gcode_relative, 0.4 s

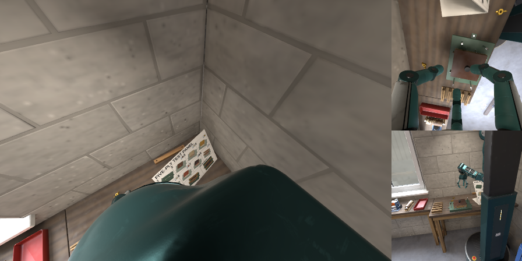R 311 160 245, 7 5 -100, -89 46 -4, 62, tips 0 -39 152, 34 20 152, -34 19 152. Base. Camera 83 -47 968, 41 -37 -83, -66 -75 0

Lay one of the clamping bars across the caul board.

G91 G1 X21.0 Y-92.6 Z40.9 A2.2 B-2.0 C-16.7 S62.2
